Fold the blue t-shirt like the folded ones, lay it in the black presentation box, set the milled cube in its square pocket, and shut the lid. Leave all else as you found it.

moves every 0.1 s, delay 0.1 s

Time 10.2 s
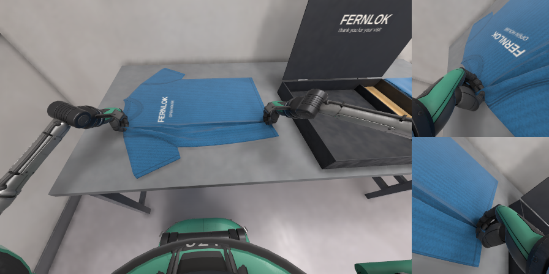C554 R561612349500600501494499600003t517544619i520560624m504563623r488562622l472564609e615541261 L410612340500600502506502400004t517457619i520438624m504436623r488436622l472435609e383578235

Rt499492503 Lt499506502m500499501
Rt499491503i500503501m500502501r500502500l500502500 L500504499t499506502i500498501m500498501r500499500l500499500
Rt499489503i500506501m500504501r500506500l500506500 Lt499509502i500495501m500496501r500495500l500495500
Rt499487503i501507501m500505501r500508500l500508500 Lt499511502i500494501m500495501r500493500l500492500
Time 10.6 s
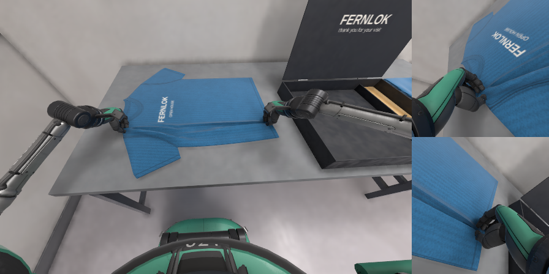C554 R561612349500600501494499600008t516539621i520560624m504563624r488560622l473562609e615541261 L410612340500600503506503400011t516464622i521438624m504437624r488439622l472437609e383578235

Rt499487503i500506501m500505501r500507500l500507500 Lt500510502i500494501r500494500
Rt499487503i500505501m500504501 Lt500510501i500494501m500496501
R501504499t499487502 Lt500508501i500494501
Rt499487502 L500504500t500508501
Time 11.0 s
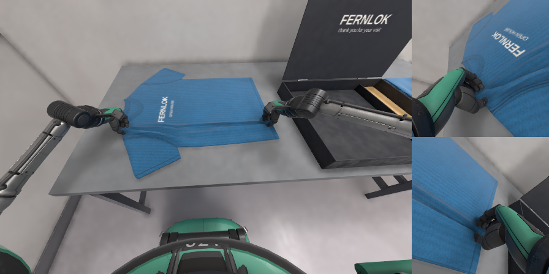C554 R561612350500600501494499600020t515532623i521567625m504568625r488568622l473570609e615541261 L410612340500600502506502400023t515471624i521434625m504433625r488432622l472430609e383578235

Rt500495502i500497500m500498500r500497500l500497500 Lt500501501i500500501m500501501r500503500l500503500
R500504500t500503500i500497499m500498499r500494500l500494500 Lt501495499i500502500m500501500r500505500l500505500
Rt501514497i500492498m500496499 Lt502482495i500508498m500504499
Rt502523492i500488496m500494498r500496500l500496500 Lt503470489i500515495m500508497r500504500l500504500
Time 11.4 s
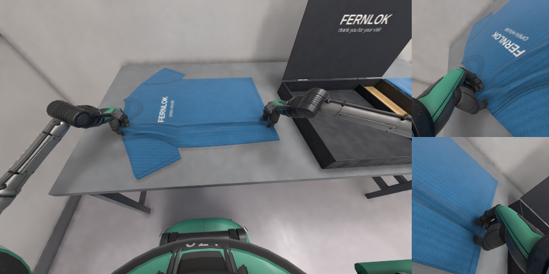C554 R561611349500600501494499600023t515528624i521567625m504568625r488566622l472568609e615541261 L410612340500600502506502400026t514474624i521433625m504433625r488434622l472432609e383578235

R501503500t503525490i500487496m500493498 Lt503470488i500516495m500508497
Rt503525488i499486495m500492497r500498500l500498500 Lt503478490i499514495m500507498r500502500l500502500
R500502500t502519491r500498500l500498500 Lt503481490i499514495m500506498r500502500l500502500
Rt502517492m500495499r500497500l500498500 Lt502482491m500507498r500503500l500503500
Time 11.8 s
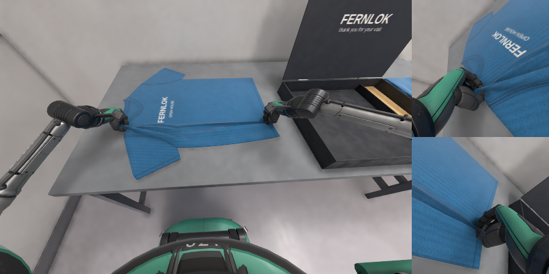C554 R561612349500600501494499600000t516545619i521559623m504561623r488562622l472564609e615541261 L410612339500600502506502400001t516455619i521440623m504438623r488438622l472436609e383578235

R500503500t502514493i500488496r500497500l500497500 L499504500t502485493i500514496m500506499r500503500
Rt502510496i500490498m500497500 Lt502488495i500512497r500503500l500503500
Rt501507498i500492499r500498500l500498500 Lt501490496i500511497m500505499
R500504500t501503499i500493499m500499500r500498500l500498500 Lt500493498i500509498m500504499r500502500l500502500
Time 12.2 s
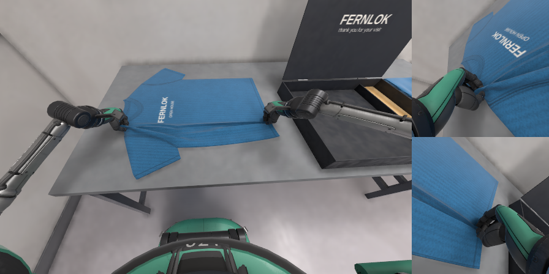C554 R561612349500600501494499600000t516545620i520559624m504559624r488559622l472560609e615541261 L410612340500600502506502400001t517456620i521440624m504440624r488441622l472440609e383578235

Rt501505498i500493498m500498499r500497500l500498500 Lt501491497r500502500
R501504500t501510496i500491497m500496499l500498500 Lt502483493i499514496m501506498l500501500
Rt502514494i500489496m500495499 Lt502478489i499517494m501508497r500502499l500501500
Rt503524487i500483493m501493497 L500504499t503475486i499519492m501509496r500502499l500502500
Rt503526486i499482493m501493497 Lt503474486i499520492m500510496r500503499
Rm501493497l500499500
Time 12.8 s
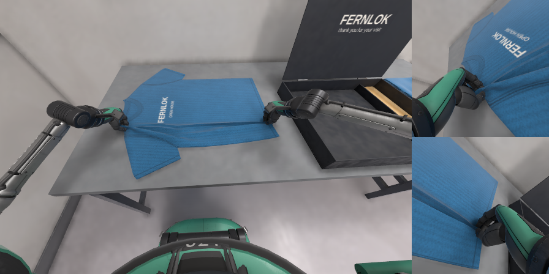C554 R561612349500600501494499600000t516545621i521559624m504557624r488556622l472558609e615541261 L410612340500600503506503400000t517456621i521440625m505441624r487443622l472442609e383578235

Rt503526485i499481492m500493497r500499500 Lt503474485
Rt504526485i500480492m500492497r500498500l500498500 Lt503473485i499521491m500511496r500502500l500501500
Lr500502500
R500503500t504526485i499480492 Li501522491
Rt505527485i501479492 Lr500502500l501501500
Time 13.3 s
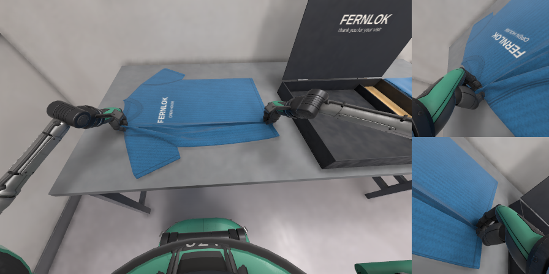C554 R561612349500600501494499600000t515546621i519559625m504556624r488554622l472556609e615541261 L410612340500600503506502400000t515455621i516440625m503442625r487445622l472444609e383578235

Rr500499500
Rm501492497l500499500 Lt503472484l500501500
Rt503525485m501491496r500498500l500498500 Li497522491m501511495l500501500
Ri490485493
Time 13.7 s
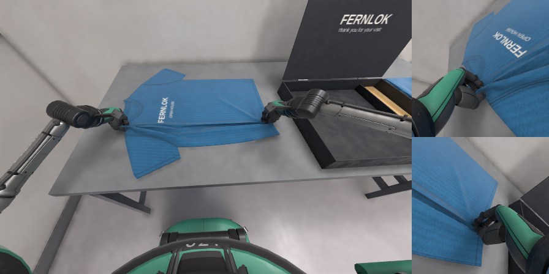C554 R561612349500600501494499600000t517549620i529554624m504556624r488553622l472555609e615541261 L410612340500600503506503400000t518456621i523440626m503442625r487446622l473445609e383578235

Lr500502499
Ri493483492
Ri498480491
hold
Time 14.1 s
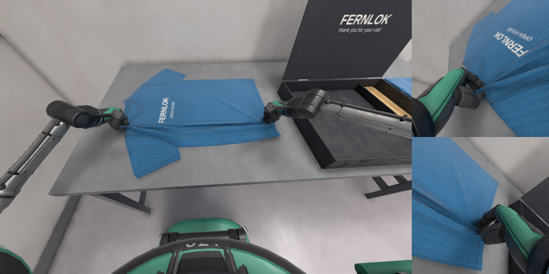C554 R561612349500600501494499600000t514550620i522556625m504557624r488552622l472554609e615541261 L410612340500600503506503400000t518456621i523441626m503442625r487446622l473445609e383578235

Ri492484493m500489496
Li497522490
Ri493483492 Lt502471484l500501500
R501501500t505524486i496481491r500499500l501499500 L501501500
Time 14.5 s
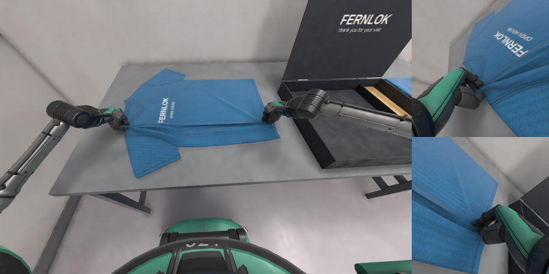C554 R561612349500600501494499600000t514551620i524555625m504557625r488552622l472554609e615541261 L410612340500600503506503400000t518456621i523441626m503442625r487446622l473445609e383578235

R501495500 L501496500
R501489501m501489495 L500490501t502471484
R501483501 L500483501
R500480501 L500480501m502512494
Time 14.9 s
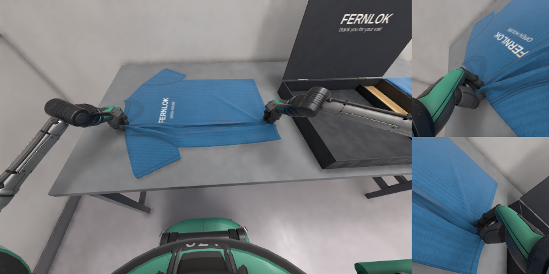C555 R561610349500600501494499600000t514551620i523555625m503557625r488551622l473553609e615540260 L410610339500600502506502400000t518456622i524441626m503441626r487446622l472446609e383578235

R499478502t506524485 L500479501500500501500r501502500
R500477503501499500500 L500478503
R500477504 L500477504
R500475505501500500500 L500475505501500500500
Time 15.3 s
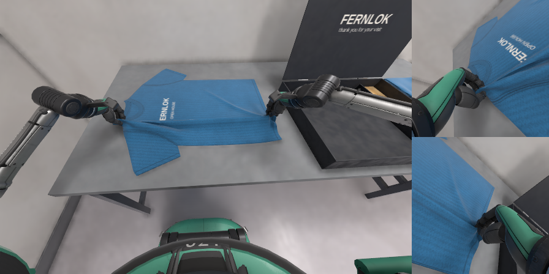C554 R561601350500600501493499600000t514551620i522555625m503557625r488551622l473553609e616538259 L410601340499600502506502400000t519455622i524441626m505441626r487447622l472446609e382576238

R499474506502500500500 L499474506
R499473508 L499473508502500500500
R500472510501500500500 L499472510
R500471511501500500500 L499472511501500500500
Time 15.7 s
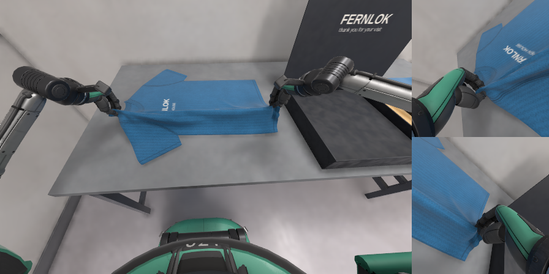C554 R561590353500600504493496600000t514551620i522555625m503557625r488551622l473553609e616536260 L410591343499600504506504400000t519455622i524441626m505441626r488448622l472446609e382573243

R499471511502500501500 L499471511502500500500
R499471510 L499471510
R500470510502500500500e497492507 L499471510502499500500
R499470510502500500500e497491507 L499471510502499500500
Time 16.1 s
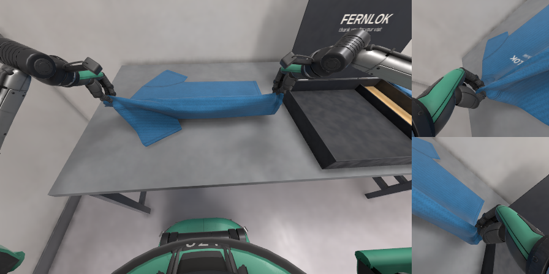C554 R560579357499600505493495600000t514551620i522555625m503557625r488551622l473553609e614535262 L409579348499600506506506400000t519455622i524441626m505441626r488448622l472446609e382570250

R499471510502500500500 L499471510502500500500
R500472510502500500500 L499471509502500500500
R500473509502500500500 L500473509502500500500
R500474509502500500500 L500474509502500500500
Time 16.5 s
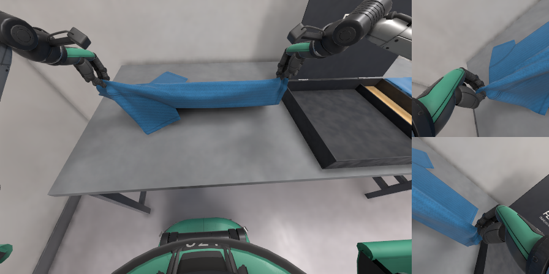C555 R560566362499600508493492599000t514551620i522555625m503557625r488551622l473553609e613531265 L409566352499600508507508401000t519455622i524441626m505441626r488448622l472446609e384566258

R499475508502500500500 L499475509502500500500
R499476508502500500500 L499476508502500500500
R500478508 L499478508502500500500
R500479508501500500500 L499479507
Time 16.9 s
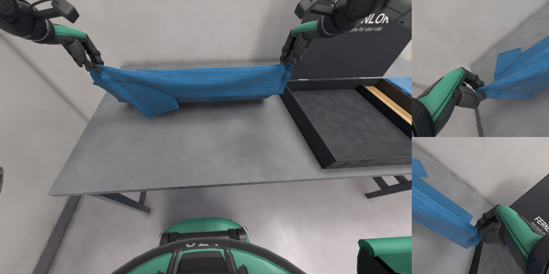C555 R560556365499599511493489599000t514551620i522555625m503557625r488551622l473553609e611529269 L409556356499599511507511401000t519455622i524441626m505441626r488448622l472446609e385562264

R500481507502500500500 L499481507502500500500
R499483506 L500483506
R499485505501500500500 L500485505
R499488504 L500489504
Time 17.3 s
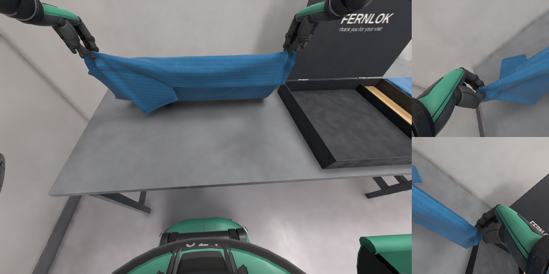C555 R560548369499599512493488599000t514551620i522555625m503557625r488551622l473553609e609528272 L409548359499599513506513401000t519455622i524441626m505441626r488448622l472446609e387559269

hold
R501498500501500500500
R501500499
hold
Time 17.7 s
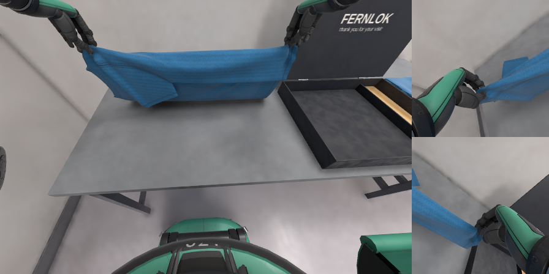C555 R559545370499599513493487599000t514551620i522555625m503557625r488551622l473553609e608527273 L409546360499599513506513401000t519455622i524441626m505441626r488448622l472446609e388557270

hold
hold
hold
hold
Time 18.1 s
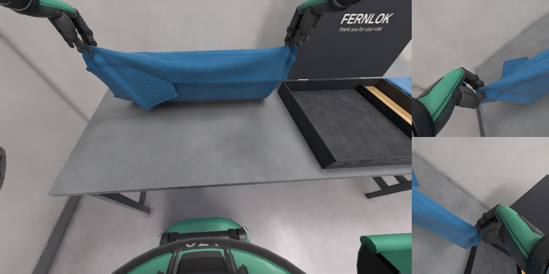C555 R559545370499599513493487599000t514551620i522555625m503557625r488551622l473553609e608527273 L409546360499599513506513401000t519455622i524441626m505441626r488448622l472446609e388557270

L500499499
hold
hold
hold
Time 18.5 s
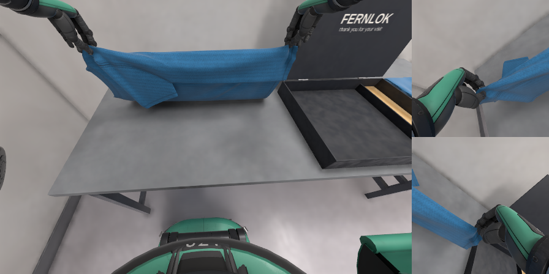C555 R559545370499599513493487599000t514551620i522555625m503557625r488551622l473553609e608527273 L409546360499599513506513401000t519455622i524441626m505441626r488448622l472446609e388557270

hold
R500504498 L499504498501500500500
R500509497501500500500 L499509497502500500500
R500513496502500500500 L499513496503500500500
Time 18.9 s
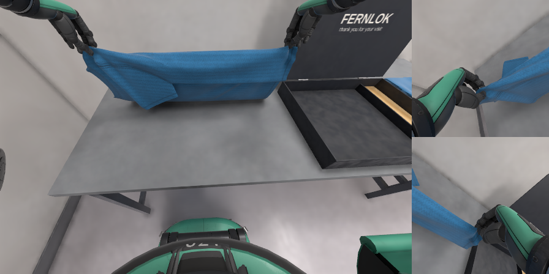C555 R559547369499599513493486599000t514551620i522555625m503557625r488551622l473553609e608527272 L409547360499599514506514401000t519455622i524441626m505441626r488448622l472446609e387557270

R501514495503500501500 L500514495
R501514494e507502489 L500514493502500501500
R501514493502501500500 L500514493502500501500
R501514492502501500500 L499515491502500500500
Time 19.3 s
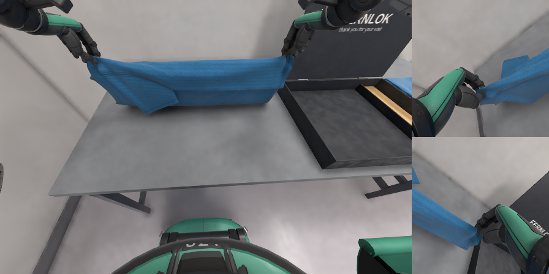C554 R560553368499599516493483598000t514551620i522555625m503557625r488551622l473553609e611529269 L409553358498598517506517402000t519455622i524440626m505441626r488448622l472446609e385562265

R500516490502500500500 L499516490502500500500
R501516489 L500515488502500500500
R501516487502500500500 L501515487502500500500
R501516484502500501500 L502515485502500500500
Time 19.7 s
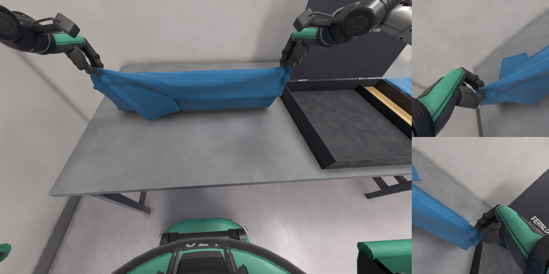C554 R560560364499598519494481598000t514551620i522555625m503557625r488551622l473553609e614531264 L408560354499598520506520402000t519455622i524440626m505441626r488448622l472446609e383566257

R501516482502500500500 L502516483
R501517481502500500500 L502516481502500500500
R501516480502500500500 L502517480
R502517478502500500500 L502518478502500501500
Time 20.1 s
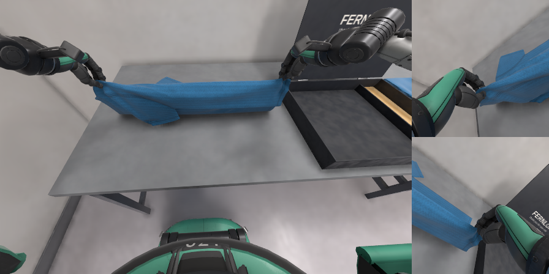C554 R560567356499597523494477597000t514551620i522555625m503557625r488551622l473553609e617532257 L409567347499597523507524403000t519455622i524440626m505441626r488448622l472446609e381570248

R502517478502500500500 L502517478502500501500
R502518477502500500500 L502517477502501500500
R502517476502500501500 L502517477502501500500
R502517476502500501500 L503518477
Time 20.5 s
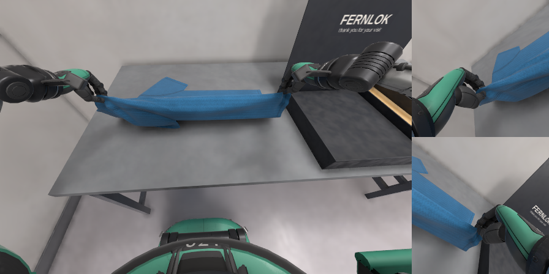C554 R561574347499597526494474596000t514551620i522555625m503557625r488551622l473553609e620533248 L410574337498596527506527404000t519455622i524440626m505441626r488448622l472446609e379573235

R502518476502500500500 L503518477502500500500
R501519477502500500500 L503519478502500500500
R501519478502500500500 L502519478502500500500
R502519479502500500500 L501519479502500500500
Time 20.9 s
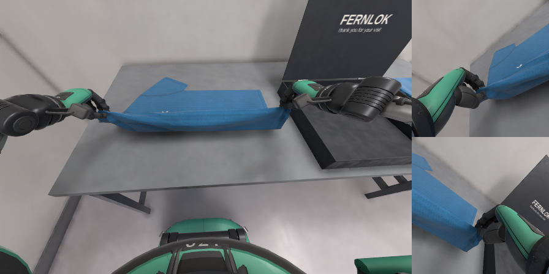C554 R561581337498596529494471596000t514551620i522555625m503557625r488551622l473553609e622531239 L411582328498595530506530405000t519455622i524440626m505441626r488448622l472446609e382578221

R502519480503500500500 L501519480502500500500
R501519480503500500500 L502519480502500501500
R501520480502500500500 L502519480503500501500
R501519480502500501500e501500484 L501518482
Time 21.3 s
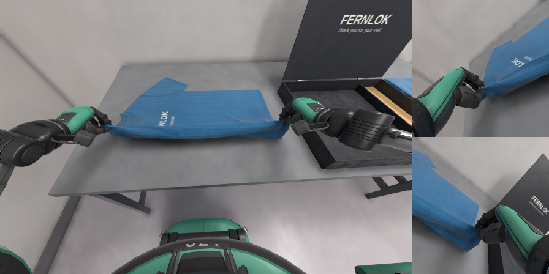C554 R562589329498594533494467594000t514551620i522555625m503557625r488551622l473553609e622530232 L411590319497594533506533406000t519455622i524440626m505441626r488448622l472446609e389582207

R502518483502500501500 L500513488501500500500e509499479
R501511490 L500506495e502497490
Le500499498
hold
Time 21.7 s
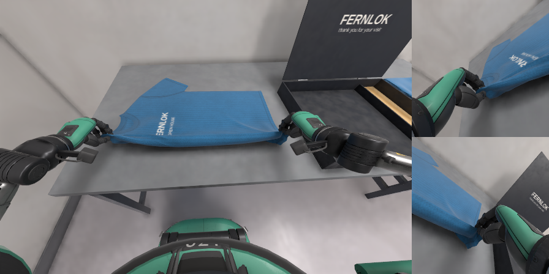C554 R562595324497594535494465594000t514551620i522555625m503557625r488551622l473553609e622530227 L411594315497594535506535407000t519455622i524440626m505441626r488448622l472446609e393582197

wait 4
L500499500
hold
hold
hold
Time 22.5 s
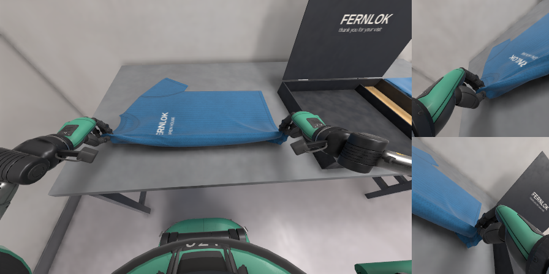C554 R562595324497594534494465594000t514551620i522555625m503557625r488551622l473553609e622529227 L411594315497594535506535406000t519455622i524440626m505441626r488448622l472446609e393582197

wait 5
B497500500
B487500500
R500499499501500500500 B473500500
B465500500
B469500500
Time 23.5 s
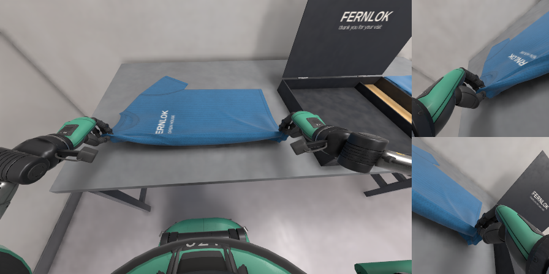C555 R562596323497594534494466594000t514551620i522555625m503557625r488551622l473553609e622529225 L411594315497594534506534406000t519455622i524440626m505441626r488448622l472446609e393582195

L500499498501500500500 B482500500
hold
hold
hold
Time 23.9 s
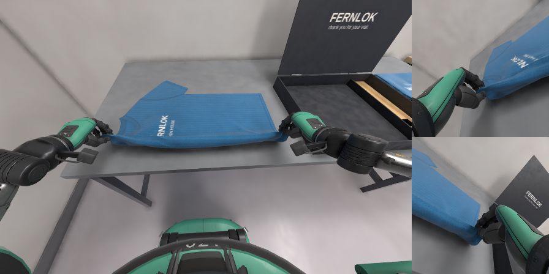C554 R562595324497593536494464593000t514551620i522555625m503557625r488551622l473553609e622530228 L411594316497593536506536407000t519455622i524440626m505441626r488448622l472446609e393582198

L500498498
hold
hold
hold
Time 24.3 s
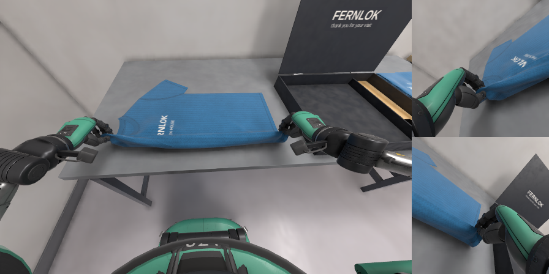C554 R562595324497594535494465593000t514551620i522555625m503557625r488551622l473553609e622530227 L411594316497594535506535407000t519455622i524440626m505441626r488448622l472446609e393582198

hold
hold
hold
R500502498 L500503498
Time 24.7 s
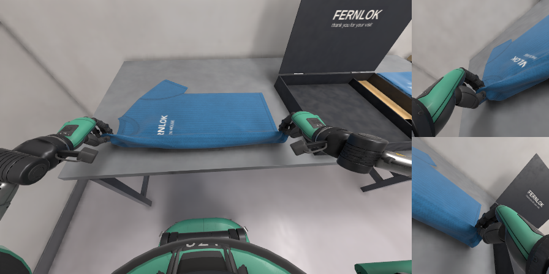C555 R562595324497594535494465593000t514551620i522555625m503557625r488551622l473553609e622529227 L411594315497594535506535407000t519455622i524440626m505441626r488448622l472446609e393582197

R500506497499500500500 L501507497499500500500
R501510496 L501510495
R501511495499500500500 L501511493499500500500
R501512494499500499500 L501513492499500500500
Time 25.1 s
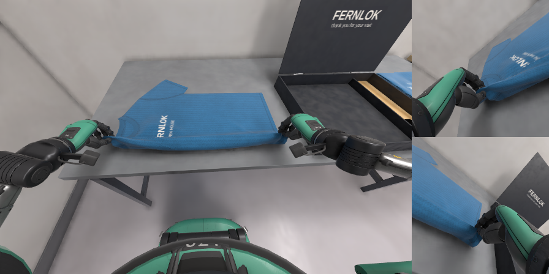C554 R563598322497594534494466594000t514551620i522555625m503557625r488551622l473553609e622530227 L411596314497594534506534406000t519455622i524440626m505441626r488448622l472446609e394582195

R500512494 L501514491
R501513494499500500500 L501515492499500499500
R501513493 L501515492
R501512493 L501513492
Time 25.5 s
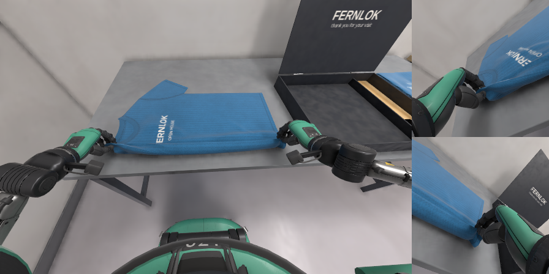C554 R563603320498594533494467594000t514551620i522555625m503557625r488551622l473553609e622530228 L412602311498594533506533406000t519455622i524440626m505441626r488448622l472446609e397581191

R500510494 L501512492
R500509494 L500511494
R500508495 L500509496
L500505497
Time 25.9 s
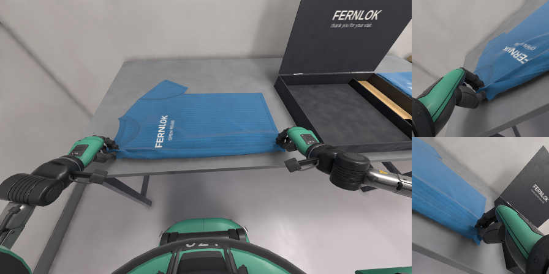C554 R563607317498594533494467594000t514551620i522555625m503557625r488551622l473553609e622530228 L412607308498594533507533406000t519455622i524440626m505441626r488448622l472446609e400581186

hold
hold
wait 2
R500500500t505520488i498483492m502490496r500501500l499501500 Lt501475486i496520491m499511494r500499500l500499500
Rt503504497i498494497m501498498r500507500l499507501 Lt499490495i496510496m499504497r500494500l499493500
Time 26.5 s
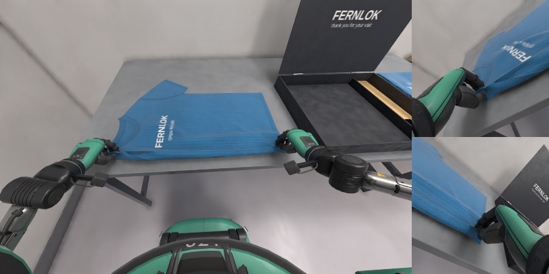C554 R563609317498594533494467594000t514551620i522555625m503557625r488551622l473553609e622531228 L412609307498594533507533406000t519455622i524440626m505441626r488448622l472446609e401580185

Rt501485503i497506499m501506499r500513500l499511500 Lt497510502i497498499m499496499r500489500l500492500
Rt500478504i496511500m500508500r500511500l500513500 Lt497517503i498494500m500493500r500491499l500489500
Rt502475505i498511500m500508500r500509500 Lt498519503i499493500m500493500r500491500l501492500
Ri499507501m500505501l501506500 Lt499512501i500495500l500494500
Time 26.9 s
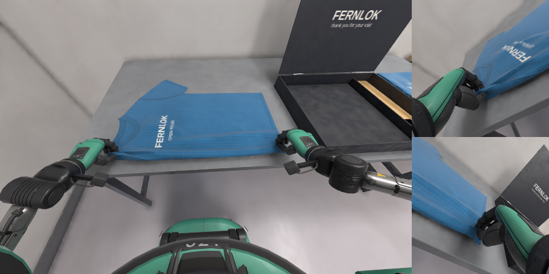C554 R563609317498594533494467594006t515540622i521560624m504562625r488562622l472563609e622531228 L412609307498594533507533406009t516463623i521439625m504438625r488439622l472438609e401580185

Rt500495501i500502501m500501501 Lt500503500m500499500l500497500
Rt500501500
Ri500499500m500499500
hold
hold
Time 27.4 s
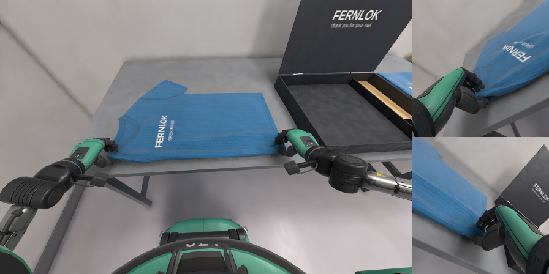C554 R563609317498594533494467594023t515527624i521566626m504566626r488566622l473569609e622531228 L412609307498594533507533406024t515473624i521434625m504434625r488434622l472432609e401580185

R500498500498500499500t500496500i500504500m500504500r500505500l500504500 L498497500498500500500t500504500i500496500m500496500r500496500l500495500
R500495501497500499500 L497495500496500500500
R501493502496500500500 L496493501495501500500
R501492502495500500500r500501500 L496493502494501500500l500499500
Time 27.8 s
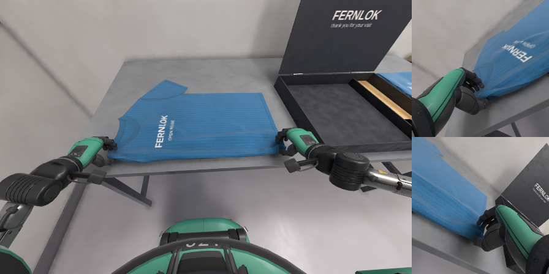C554 R563607317498595530494470595030t515524624i521569626m504569626r488570622l473572609e622530228 L411607307498596529506530405030t515476624i521430625m504430625r488430622l472428609e399580186

R501491502494500499500 L496491503493500500500
R500490503494500499500t500498500i500502500m500502500r500501500l500502500 L497490505493500500500t500503500i500497500m500497500r500497500l500497500
R501488506494500500500t500493500i500507500m500508500r500507500l500507500 L498488508493500500500t500509500i500492500m500492500r500491500l500492500
R500485510494500500500t500488500i500512500m500512500r500512500l500509500 L498486512493500500500t500511500i500489500m500489500r500488500l500489500
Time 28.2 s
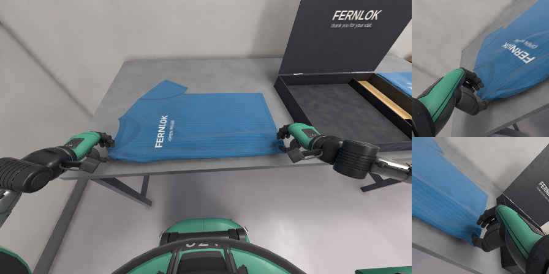C554 R563604318499598522494478597033t515523624i521571626m504571626r487571622l473574609e622529228 L410604308499598520506520402034t515478624i521428625m504428625r488428622l472426609e393579193

R500482519493500500500l500508500 L499482519494500500500t500509500
R499481528493500499500l500506500 L500481526494500500500
R498483535493500499500 L500483533494499500500
R498488538493500500500 L500488537494499499500
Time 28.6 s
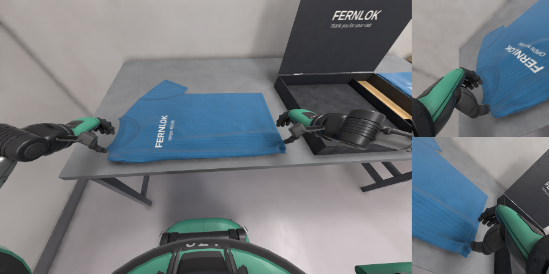C554 R563597326500599513494488599054t515512624i521582626m504582626r487582622l472584609e622531234 L410597317499599511506511401054t515488624i521419625m504418625r488418622l472416609e384577209

R498493539494500500500 L499493539495500500500
R498497539 L500497540498500500500
R497500541499500500500 L501500544499499499500
R498501543499500500500e488506535 L502502547
